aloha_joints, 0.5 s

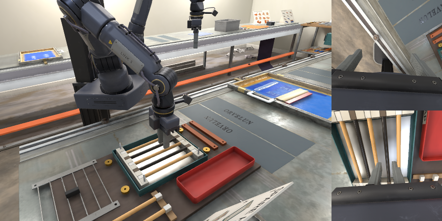R joints 71 32 36 98 -42 53 -56, 346 -506 113, -4 5 -100, 66 -75 -6, 22. L joints -33 27 -6 88 -16 75 33, 442 57 330, 0 0 -100, 0 -100 0, 110. Torso joints 590. Base. Camera 440 -1064 544, -13 87 -48, 99 13 -3
[-0.582, 0.474, -0.097, 1.534, -0.272, 1.316, 0.584, 1.00, 1.241, 0.552, 0.631, 1.703, -0.734, 0.930, -0.985, 0.20, 0.590, 0.000, 0.000, 0.000]

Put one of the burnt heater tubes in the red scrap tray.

[-0.583, 0.474, -0.097, 1.534, -0.272, 1.316, 0.585, 1.00, 1.220, 0.603, 0.591, 1.709, -0.780, 0.877, -0.953, 0.20, 0.590, 0.000, 0.000, 0.000]
